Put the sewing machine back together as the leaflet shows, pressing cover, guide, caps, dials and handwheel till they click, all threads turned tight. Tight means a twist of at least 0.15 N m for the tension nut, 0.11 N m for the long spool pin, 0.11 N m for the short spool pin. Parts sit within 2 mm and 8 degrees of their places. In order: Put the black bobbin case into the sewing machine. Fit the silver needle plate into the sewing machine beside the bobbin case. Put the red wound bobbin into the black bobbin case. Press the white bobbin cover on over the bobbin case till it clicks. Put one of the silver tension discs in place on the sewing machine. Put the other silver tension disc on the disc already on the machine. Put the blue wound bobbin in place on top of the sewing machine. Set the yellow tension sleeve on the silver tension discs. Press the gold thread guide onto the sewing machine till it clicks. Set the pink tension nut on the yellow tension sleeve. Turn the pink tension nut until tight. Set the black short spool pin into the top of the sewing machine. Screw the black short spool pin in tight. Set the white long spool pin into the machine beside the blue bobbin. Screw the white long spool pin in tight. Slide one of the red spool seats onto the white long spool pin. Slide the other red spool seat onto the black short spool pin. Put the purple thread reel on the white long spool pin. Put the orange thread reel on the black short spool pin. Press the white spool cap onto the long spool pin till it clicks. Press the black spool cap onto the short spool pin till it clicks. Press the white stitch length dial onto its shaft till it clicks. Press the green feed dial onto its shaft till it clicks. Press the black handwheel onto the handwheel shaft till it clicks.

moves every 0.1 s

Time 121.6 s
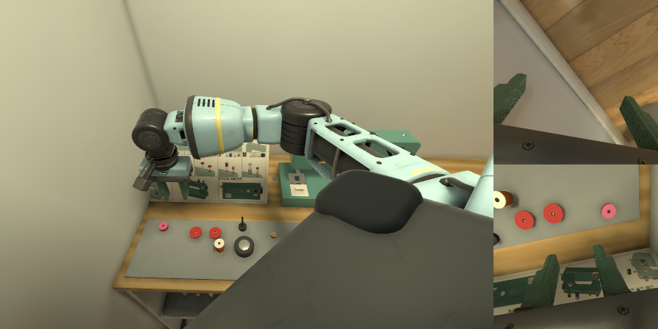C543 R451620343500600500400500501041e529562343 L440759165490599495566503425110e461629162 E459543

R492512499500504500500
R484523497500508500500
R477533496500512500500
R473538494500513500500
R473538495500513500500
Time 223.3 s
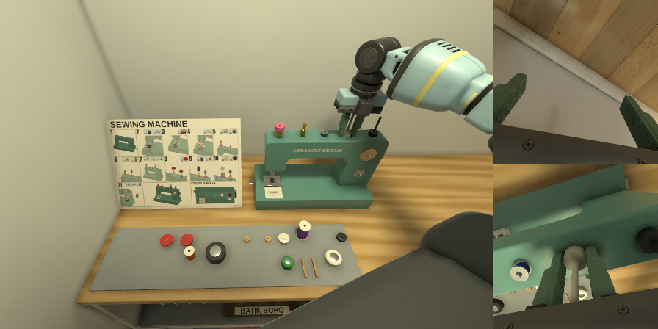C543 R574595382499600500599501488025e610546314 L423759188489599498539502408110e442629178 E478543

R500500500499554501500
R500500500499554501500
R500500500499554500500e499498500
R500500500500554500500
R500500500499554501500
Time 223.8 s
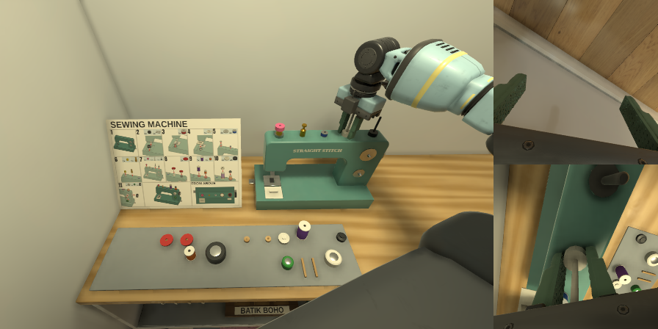C543 R573596382500600501544501410025e610547314 L423759188489599498539503408110e441629179 E478543

R500499500499554501500
R501499500499554500500e499498501
R501499500499554500500
R501499500499554500500
R501499500499554501500
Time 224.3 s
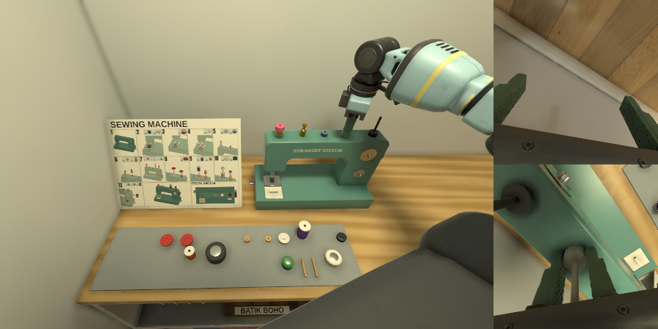C543 R574595382500600501449501414025e609547314 L423759188489599498539503408110e442629178 E478543

R501499500499554501500
R501499499499554501500e500498500
R501499499499554501500
R501499499499554501500
R501499499499554501500
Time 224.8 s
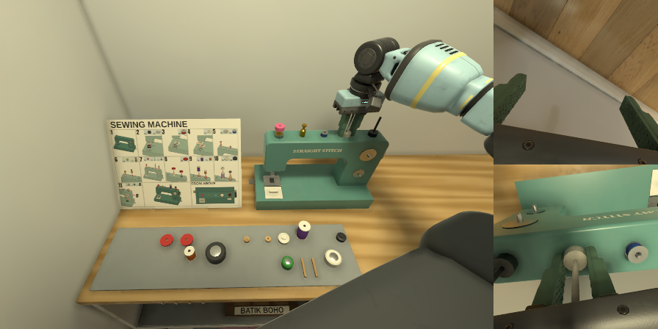C543 R574596383500600501400500496025e609548314 L423759188489599498539502408110e441629179 E478543

R500499499499554501500e500498500
R500499499499554502500
R500499499499554502500
R500499499500554501500
R500499499500554501500
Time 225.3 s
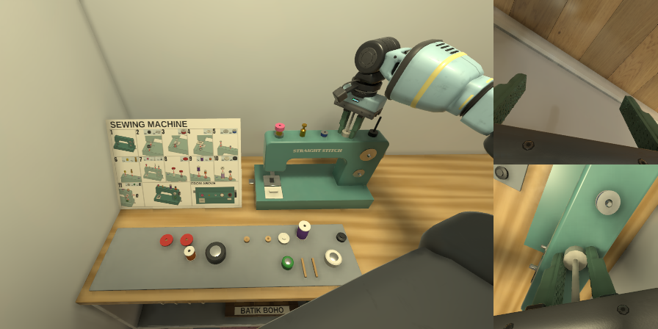C543 R574596382500600500442500582025e609548314 L423759188489599498539503408110e442629178 E478543

R500499499500554501500e501498500
R500499499500554501500
R500499499500543501500
R500499499500523500500
hold
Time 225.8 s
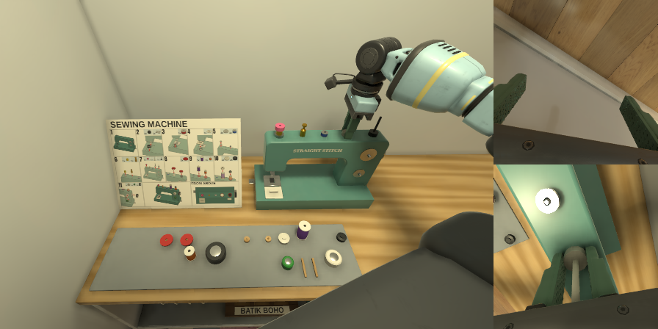C543 R574595382499600501515499599025e610548313 L423759188489599498539503408110e442629178 E478543

hold
R500499499499501500510
hold
R500500500500501500500
hold
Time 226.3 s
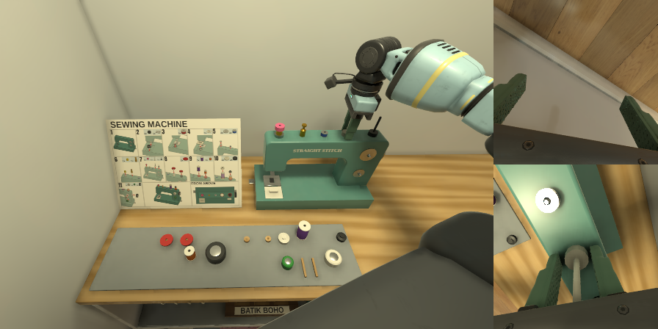C543 R574595382499600500517500599034e610548314 L423759188489599498539503408110e442629178 E478543

R500499501
R500493500
R500486500
R500478500
R500472500
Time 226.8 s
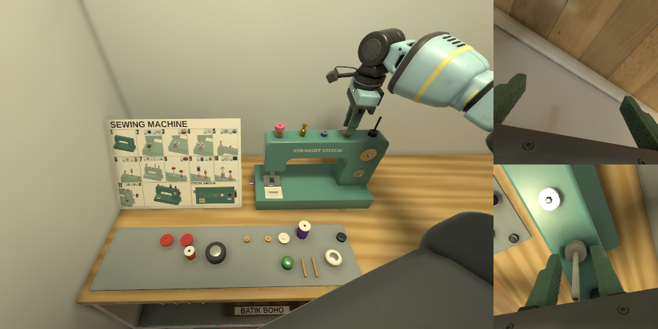C543 R574590382499600500517500599034e609546314 L423759188489599498539503408110e442629178 E478543

R500469499
R499469499e497486500
R493473496500498500500
R484478492500496500516
R469489484500492500500
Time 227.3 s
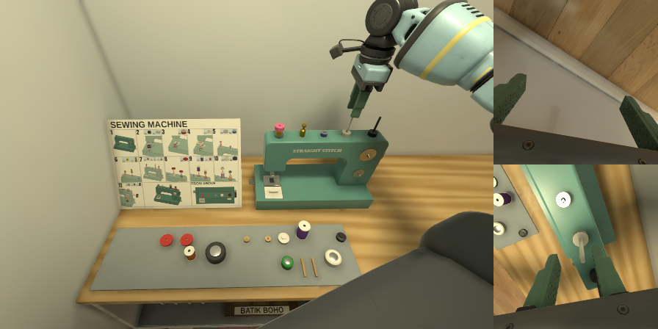C543 R571575380499600500514500599044e607540315 L423759188489599498539503408110e441629179 E478543

R456497477500489500500
R448506473500487499500
R444512473500486499500e487503508
R445519476500486500500e483504510
R446525478499486501500e480507511
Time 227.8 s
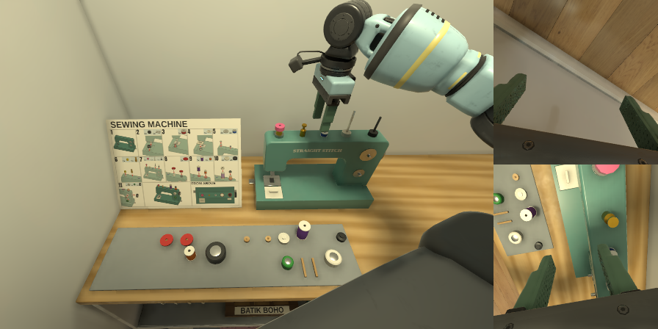C543 R544579367500600501491499600050e601542319 L423759188489599498539502408110e441629179 E478543

R447531479499485500500e477511512
R448534480500485500500e473513513
R448535481500485500500e469514513
R448534482500486501500e467514512
R448535481500486501500e464515511
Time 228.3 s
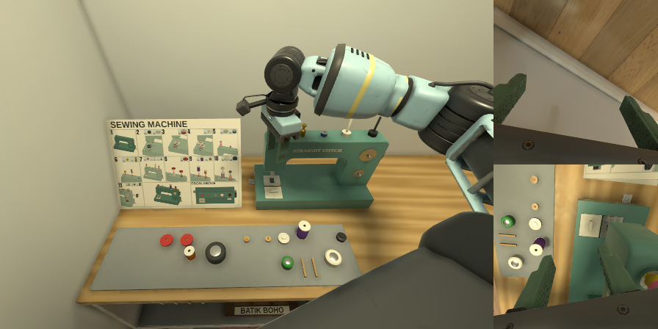C543 R516596356500600500464500593050e586548325 L423759188489599498539503408110e442629178 E478543

R448535481500485500500e461515509
R448534481500485500500e457515507
R448534482500485500500
R448534482500485500500
R448535481500486500500
